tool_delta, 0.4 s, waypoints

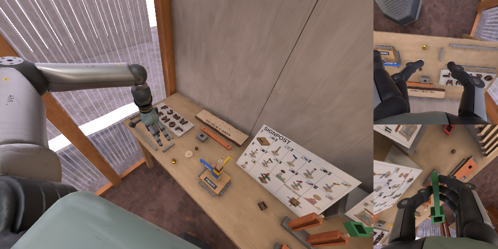R 615 538 61, 0 100 -7, -3 -7 -100, 6, tips 0 -13 144, 23 12 146, 0 11 146, -23 11 146. L -176 552 472, 2 100 -3, -70 4 72, 48, tips 0 34 145, 23 -102 129, 0 -32 147, -23 -102 129. Base. Camera 835, 0 73 69, 100 0 0

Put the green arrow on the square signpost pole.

R362452495499496535494t500522488i500488495m500488495r500488495 L500500500500500500501t500501500i500500500m500500500r500500500 B500500500
